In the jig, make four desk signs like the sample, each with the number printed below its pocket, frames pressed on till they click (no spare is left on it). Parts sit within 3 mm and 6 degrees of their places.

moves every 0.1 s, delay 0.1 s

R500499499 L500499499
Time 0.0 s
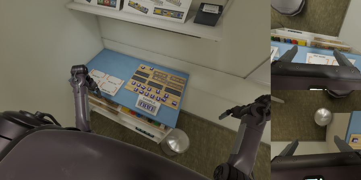C555 R639656303500600500407500536110e580616238 L425659355500600500407500536110e447624269 E521554

hold
L502498499501503502500
L506496497501507504500
L511494495501511506500
L517493493501516508500
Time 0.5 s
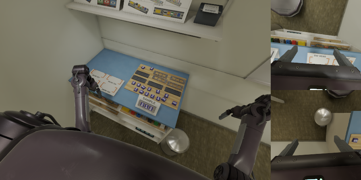C555 R639656303500600500407500536110e580616238 L426658354497600501409497541110e446624267 E521554

L525493489501520510500
L533494484501524510500
L541497477500527509500
L547499468499530508500e479497476
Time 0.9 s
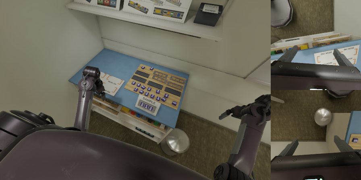C555 R639656303500600500407500536110e580616238 L437655350483598505427484566110e440624260 E521554

L552501459499532507500
L554503449498532504500
L553503441496532502500
L550501436495531499500
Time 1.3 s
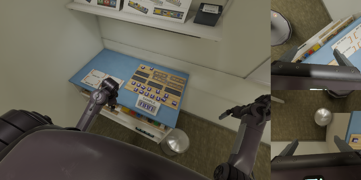C555 R639656304500600500407500536110e580616238 L460656333477596514467479592110e430622248 E521554

L545499433494528497500e486492477
L538497435493525496500
L530495441494521496500
L523493450495517496500
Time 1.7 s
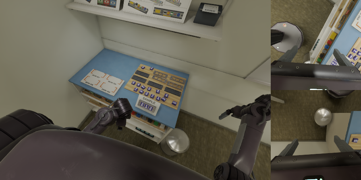C555 R639656304500600500407500536110e580616238 L480655304486598514510487599110e422618238 E521554

L515494461495513496500
L509495475496508497500
L504497488
hold
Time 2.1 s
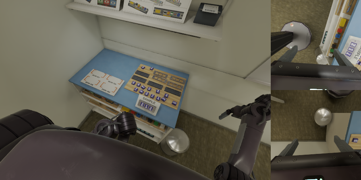C555 R639656304500600500407500536110e580616239 L488653287493599510529492595110e419615233 E521554

hold
hold
R498499499
hold
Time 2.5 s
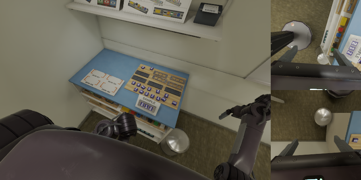C555 R639656304500600500407500536110e580616238 L488652286493599510529493595110e419615232 E521554

hold
L498500498
hold
hold
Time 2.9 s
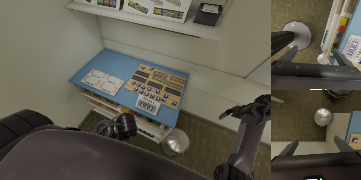C555 R639656304500600500407500536110e580616238 L488653286493599510529493595110e419615232 E521554

hold
R499500499 L499501499
R499504499e500504501 L499504499e501504500
R499509499e500509501 L499509500e501510500
R499514499e501515501 L499514500e501516500
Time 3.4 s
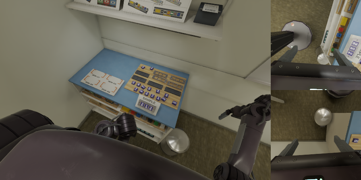C555 R639656304500600500407500536110e580616238 L488653286493599510529493595110e418614232 E521554

R499518500e501518501 L499519499e501520500
R499522500e500520501 L499523499e500521500
R499524499e499520501 L499525499e499520501
R499522499e500520501 L499522499e500520501
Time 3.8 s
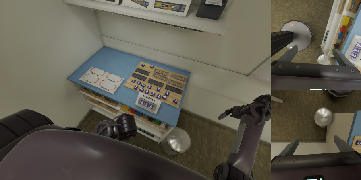C555 R639657304500600500407500536110e579615238 L488654286493599510529493595110e418613233 E521554

R499518499e501520501 L499519499e501521500
R499518499e501520501 L499519500e502521499
R499519499e500520501 L499520500e502521499
R499520499e500520501 L499520499e501520499
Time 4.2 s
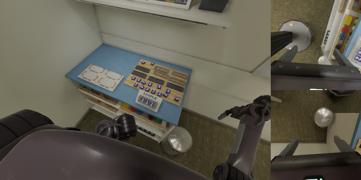C555 R639658304500600500407500536110e579615238 L488654286493599510529493595110e418613233 E521554

R499519500e501519501 L499519499e501520499
R499517500e501519501 L499518499e502520499
R499518499e501519501 L499519499e501520500
R499518499e501519501 L499519499e501520500
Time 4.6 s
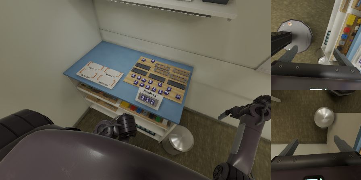C555 R639658304500600500407500536110e579615238 L488654286493599510529493595110e418613233 E521554

R499519499e500519501 L499519500e501520500
R499517500e500519501 L499518500e502520499
R499518499e501519501 L499519499e502520499
R499518499e501519501 L499519499e501520500
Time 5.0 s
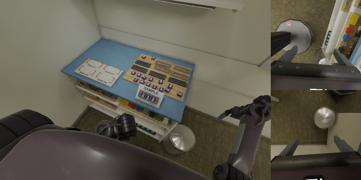C555 R639658304500600500407500536110e579615238 L488654286493599510529493595110e418613233 E521554

R499519499e500519501 L499520499e501520500
R499518500e500519501 L500518499e502520500
R499518500e501519501 L500519499e502520500
R499518499e501519501 L499519500e501520499
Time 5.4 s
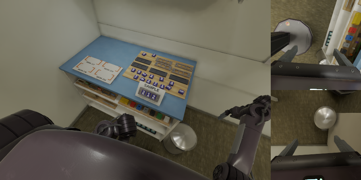C555 R639658304500600500407500536110e579615239 L488654286493599510529493595110e418613233 E521554

R499518499e501519501 L499518500e501520499
R499515499e501519501 L499516499e502520499
R500511500e502517501 L499512499e504520498
R500506499e502510501 L499506499e503512498
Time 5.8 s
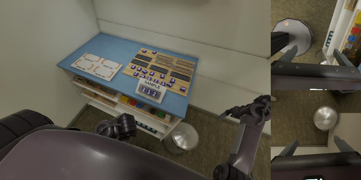C555 R639657304500600500407500536110e579615238 L488653286493599510529493595110e418613233 E521554

R499501499 Le502504500
hold
L499501500
hold
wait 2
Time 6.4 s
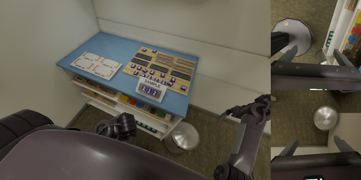C555 R639656304500600500407500536110e580616238 L488653286493599510529493595110e418615232 E521554

R501499500500499498500
R505499500500498495500
R509499500500496492500
R513498501500494489500
R515497503499491485500
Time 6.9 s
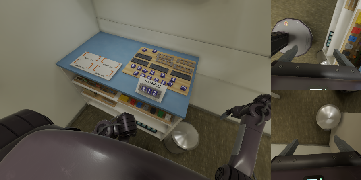C555 R641656304507600500406506533110e581616237 L488653286493599510529493595110e419615232 E521554

R516496506499488482500
R515495510500485480500
R511496514501482479500 L499500499
R504497518502478479500
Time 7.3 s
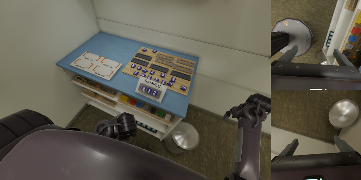C555 R649655307532595502406532516110e585616230 L488653286493599510529493595110e418615232 E521554

R497494525503474479500e516496474
R492486534504472478500e524489476
R488478540506471480500e528484483
R481475541506469482500e530480487
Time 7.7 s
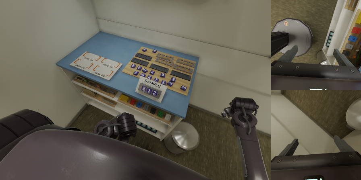C555 R649652319557579523422561484110e592614219 L488653286493599510529493595110e418615233 E521554

R473478537505468485500e532476489
R473477531504470488500e533471492
R482472523503474490500e534465496
R492469515501478492500e534459497
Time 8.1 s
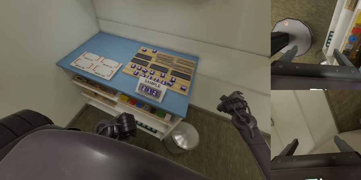C555 R639642335556562555453578459110e606603214 L488653286493599510529493595110e418615232 E521554

R499473505498481493500e532455496
R504480492495484495500e528453492
R510487479492487497500e524451487
R516493466490491499500e519450482
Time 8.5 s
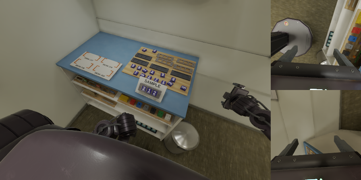C555 R637632337544559568475581446110e620584212 L488653286493599510529493595110e418615232 E521554

R522497453488495501500e512453479
R526500442486499503500e507455474
R527502433485503506500e502458473
R527502426485508507500
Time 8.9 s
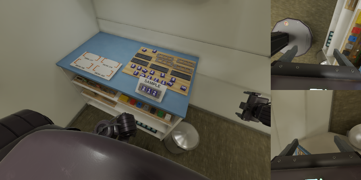C555 R646631318537571560480569430110e626562202 L488653286493599510529493595110e418615233 E521554

R525501420485511508500
R520501416486514510500e490471468
R513500415487517511500e486477467
R506499416489518511500e483482467
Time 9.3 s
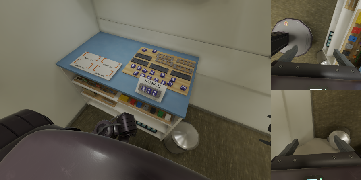C554 R657633283534587537460548422110e623546187 L488652286493599510529493595110e418615233 E521554

R499500420490519512500e482486469
R492501425491519512500e481490471
R486500433493519512500e481493474
R482501441495518512500e481496476
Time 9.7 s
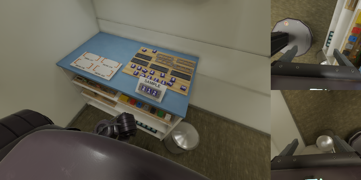C554 R657634247524596514432527432110e615540173 L488653287493599510529493595110e418615233 E521554

R479501449496516511500e481498478
R479501457496514510500e485500484
R480501465497513509500e487501487
R481501473498511507500e489501490
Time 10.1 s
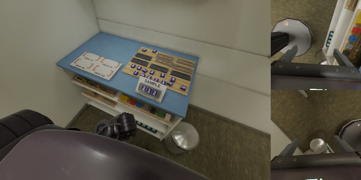C554 R648634224509600503414510450110e606538163 L488653287493599510529493595110e419615233 E521554

R484500480498508505500e490502490
R489500487499505504500
R493500493499503503500
hold
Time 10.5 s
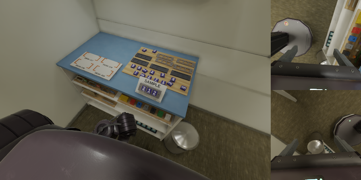C554 R642635215501600500408501461110e602539159 L488653287493599510529493595110e419615233 E521554

R499499500500500500500
hold
hold
hold
hold
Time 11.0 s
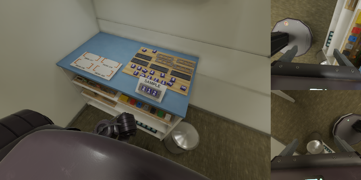C554 R641635214500600500407500462110e602539159 L488653287493599510529493595110e419615233 E521554

R499499499
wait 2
R498498500
hold
R499499500
Le504501496
